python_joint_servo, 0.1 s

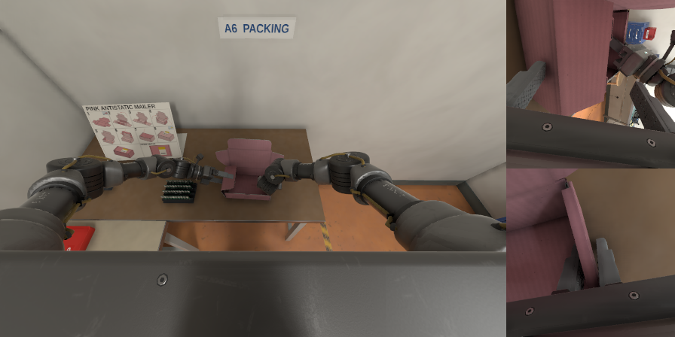R joints 54 6 -105 68 -46 -53 -33, 528 -87 823, 47 -14 -87, -13 -99 9, 16. L joints 54 35 -102 70 -13 32 -63, 507 130 905, 4 -86 -51, -22 -51 83, 104. Torso joints 937. Base. Head 0 58. Camera 114 2 1619, 53 0 -85, 0 -100 0
right.servo_j([0.949, 0.113, -1.837, 1.190, -0.811, -0.931, -0.570])
right.gripper.move(0.016)
left.servo_j([0.950, 0.609, -1.788, 1.228, -0.230, 0.553, -1.103])
left.gripper.move(0.104)
torso.move(0.937)
base.move(0.000, 0.000, 0.000)
head.move(0.002, 1.010)

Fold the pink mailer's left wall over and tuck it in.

right.servo_j([0.935, 0.089, -1.888, 1.138, -0.737, -0.968, -0.585])
right.gripper.move(0.012)
left.servo_j([0.950, 0.601, -1.787, 1.214, -0.232, 0.562, -1.099])
